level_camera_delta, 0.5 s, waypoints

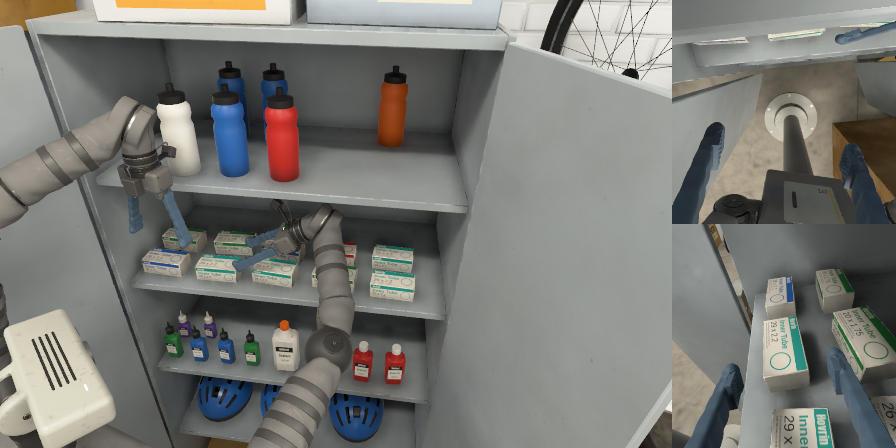R -239 690 928, -87 49 11, 13 0 99, 92. L -381 524 774, 0 100 0, 92 0 -39, 124. Camera 772, 1 54 84, 100 -1 0

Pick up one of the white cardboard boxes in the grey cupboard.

R470537503500499500489 L500500500
